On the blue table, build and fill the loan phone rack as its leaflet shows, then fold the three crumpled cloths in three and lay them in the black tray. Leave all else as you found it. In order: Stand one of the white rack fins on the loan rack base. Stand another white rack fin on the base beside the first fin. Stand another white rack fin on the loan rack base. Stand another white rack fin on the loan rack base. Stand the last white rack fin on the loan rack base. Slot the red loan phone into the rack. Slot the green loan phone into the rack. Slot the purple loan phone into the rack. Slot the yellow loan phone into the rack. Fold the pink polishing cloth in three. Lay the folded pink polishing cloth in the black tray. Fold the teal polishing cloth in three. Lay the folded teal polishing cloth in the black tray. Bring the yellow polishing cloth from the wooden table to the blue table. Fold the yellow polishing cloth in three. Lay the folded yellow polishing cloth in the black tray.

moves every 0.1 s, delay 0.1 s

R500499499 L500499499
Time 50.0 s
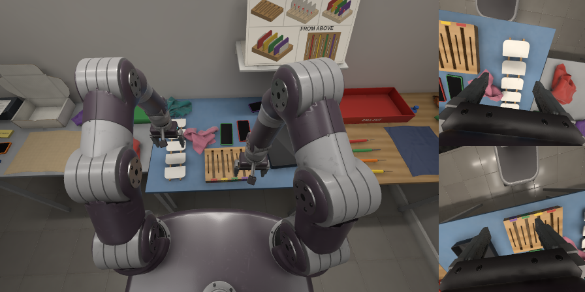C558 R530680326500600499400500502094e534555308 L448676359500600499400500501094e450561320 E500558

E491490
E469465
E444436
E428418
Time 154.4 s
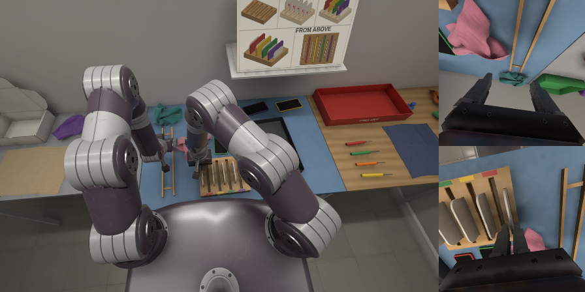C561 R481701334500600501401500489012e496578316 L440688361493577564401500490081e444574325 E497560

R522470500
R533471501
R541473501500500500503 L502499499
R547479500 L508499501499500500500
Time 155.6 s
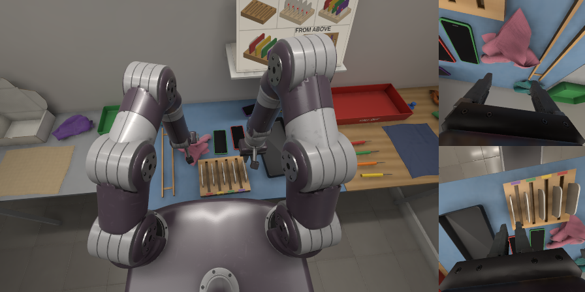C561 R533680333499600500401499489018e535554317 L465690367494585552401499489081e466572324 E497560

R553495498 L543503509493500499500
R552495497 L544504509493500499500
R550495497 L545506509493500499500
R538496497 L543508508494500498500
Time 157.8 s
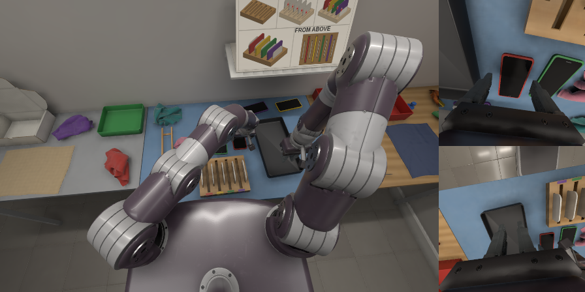C561 R567676332499600500401499489025e561552313 L527710377497597525401500490081e498605323 E497560

R498499499
hold
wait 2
L499500499
L499501499500500500497
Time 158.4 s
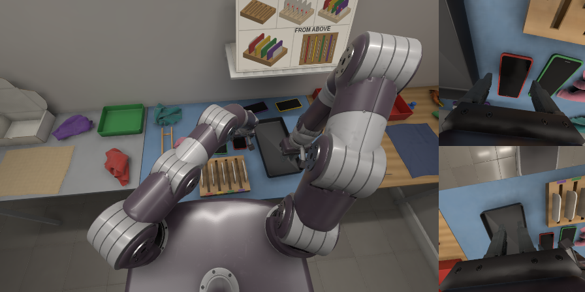C561 R567676332499600500401499489025e560552313 L526710377497597525401500490081e498605323 E497560

L498503499
L498504499
L498504500
L498504500
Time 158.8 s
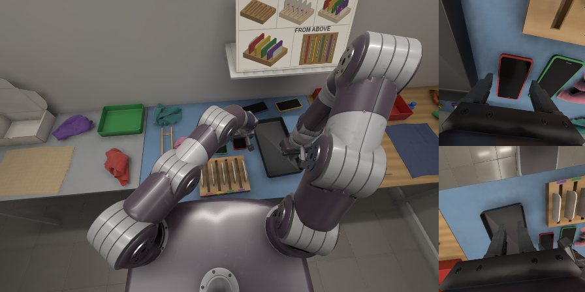C561 R567676332499600500401499489025e560552313 L526712377497597525401499490078e498606323 E497560

L498505499
L498505499
L499504500500499500497
L499503500
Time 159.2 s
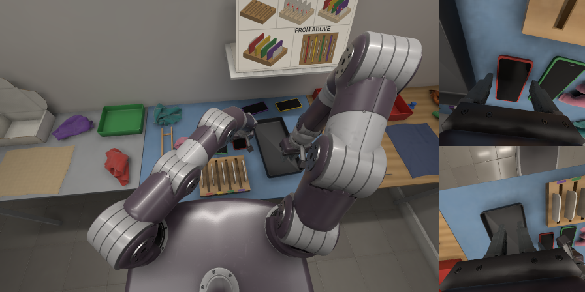C561 R567676332499600500401499489025e560552313 L525714378497597525401499489078e498609323 E497560

L499503499
L499504498
L499504499
L499503499
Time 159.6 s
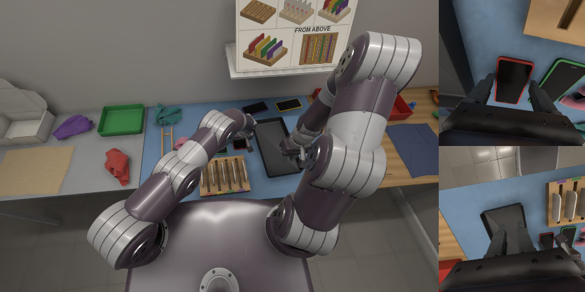C561 R567676332499600500401499489025e560552313 L525716378496597525401499489075e498611323 E497560

L499503499
L499503499
L499503499
L499503499
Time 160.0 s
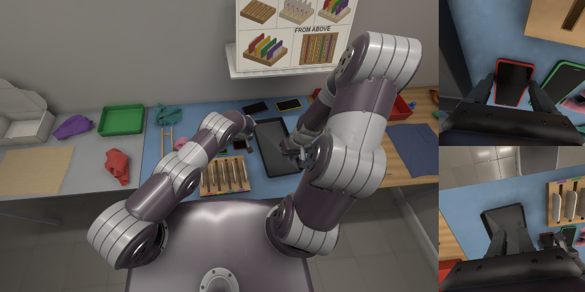C561 R567676332499600500401499489025e560552313 L525718378496597525401499489075e498613323 E497560

hold
hold
L499500499501500500481
hold
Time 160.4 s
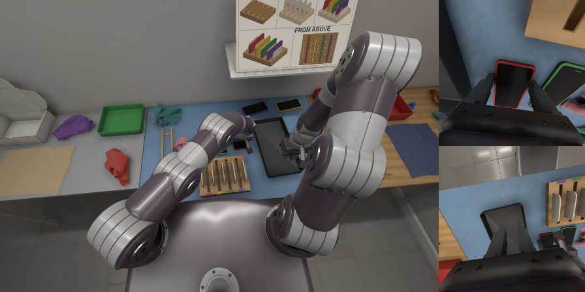C561 R567676332499600500401499489025e561552313 L525719378497597525401499489075e498614323 E497560

L499500499500500500500
hold
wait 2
L499495499
L499490499
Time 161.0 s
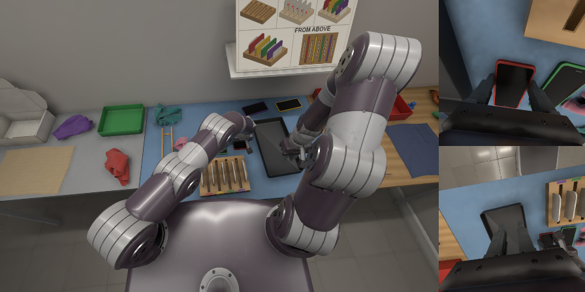C561 R567676332499600500401499489025e561552313 L525719378497597526401499489071e498614323 E497560

L500482499
L499476498
L499473498
L496474498501500500500
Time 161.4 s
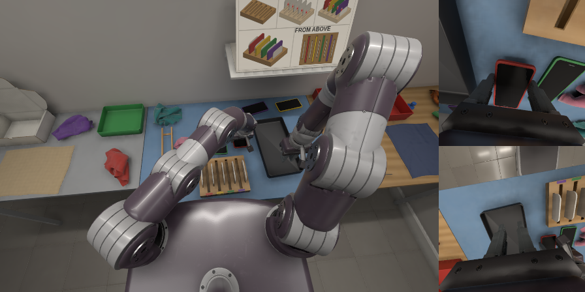C561 R567676332499600500401499489025e560552312 L525712378497597526401500489071e498607323 E497560

L488475496504500500500
L479477493507500500500
L475482491508500500500
L474486490508499500500
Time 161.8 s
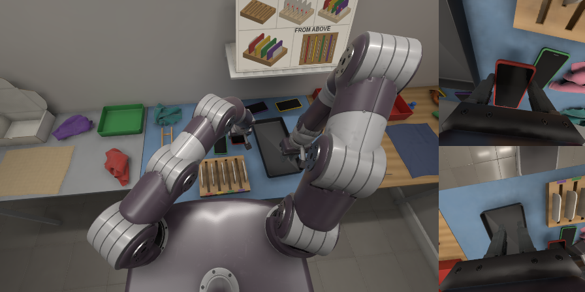C561 R567676332499600500401499489025e560552312 L520702376497595531401501489071e496593322 E497560

L475488490508499500500
L475488490508500500500
L474487489508500499500
L474487489508500499500
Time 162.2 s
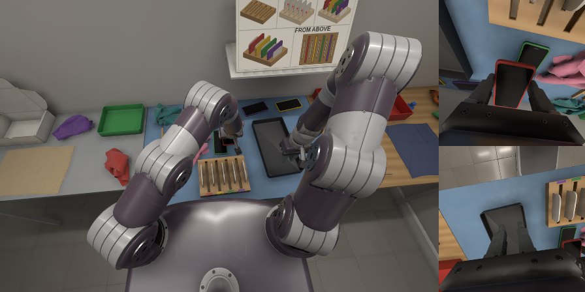C561 R567676332499600500401499489025e561552313 L510697373498590543401503489071e493582321 E497560

L469485489510499500500
L464482487512499499500
L466482486512500497500
L470485485510500495500
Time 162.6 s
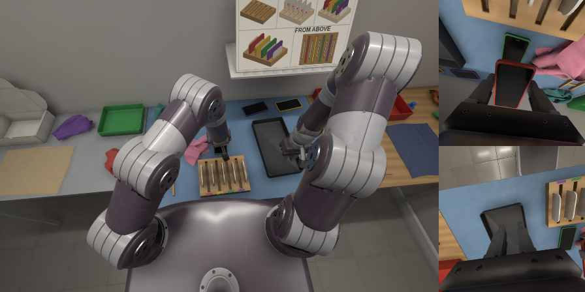C561 R567676332499600500401499489025e561552313 L497690368499583556401506489071e486575318 E497560

L479490485506501492500
L489494485502502488500
L495497484499503486500
L497498483499504485500
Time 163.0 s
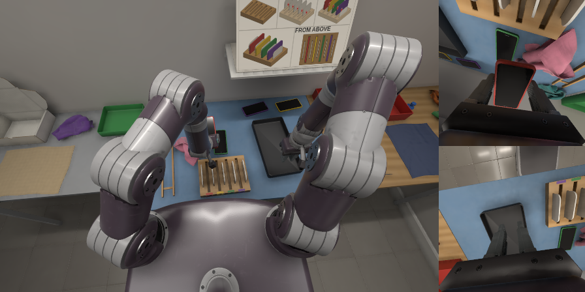C561 R567676332499600500401499489025e561552313 L488685362510577563402520492071e478572317 E497560

L497498483499504484500
L497498483498504484500
L496498483498504484500
L496497484499504484500
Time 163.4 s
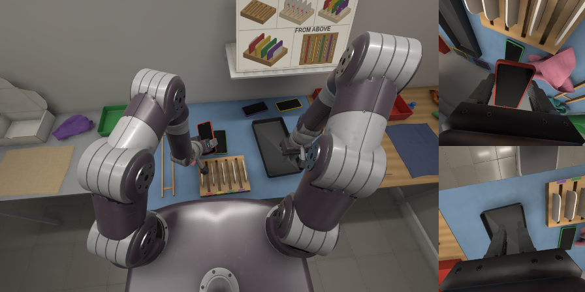C561 R567676332499600500401499489025e561552313 L487685355532573560409542497071e468573319 E497560

R494498499 L496497483499503484500
R487496499 L496497483499503484500
R477493498 L496497484499504484500
R467491498 L495497483499504484500
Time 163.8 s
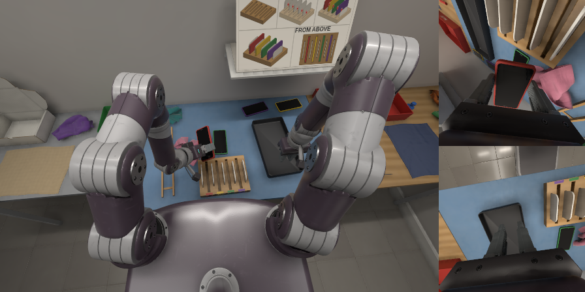C561 R564676332500600500401500489025e559551313 L485683347552565556422563499071e456577322 E497560

R462490498 L495497483499504484500
R460489498 L495497484499504485500
R460489498 L495497483499504485500
R460490498 L496496483499504484500
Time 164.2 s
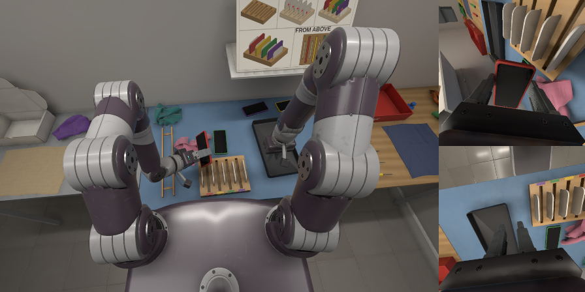C561 R550672332500600500401500489025e548548310 L484682340569551551440580501071e442585325 E497560

R460489498 L496495483499503484500
R460489498e487497493 L495495483499503485500e458534526
R460490498 L495496482499504485500
R460490499 L496497479498504482500
